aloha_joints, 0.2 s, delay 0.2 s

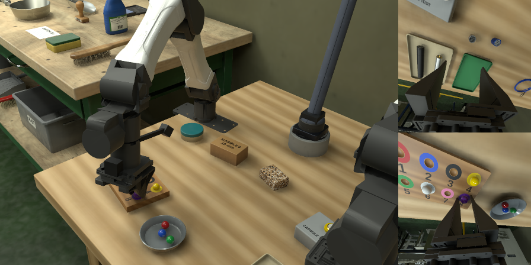R joints 19 30 87 55 90 3, 430 -173 28, 14 5 -99, -28 96 0, 26. L joints 0 26 75 80 89 1, 397 294 111, -2 -2 -100, -1 100 -2, 75. Camera 855 367 599, -64 -55 -53, -66 76 0
[0.007, 0.449, 1.317, 1.400, 1.554, 0.016, 1.00, 0.327, 0.528, 1.512, 0.954, 1.573, 0.044, 0.34]

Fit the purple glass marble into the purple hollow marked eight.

[0.007, 0.449, 1.317, 1.400, 1.554, 0.016, 1.00, 0.318, 0.470, 1.426, 1.071, 1.573, 0.036, 1.00]
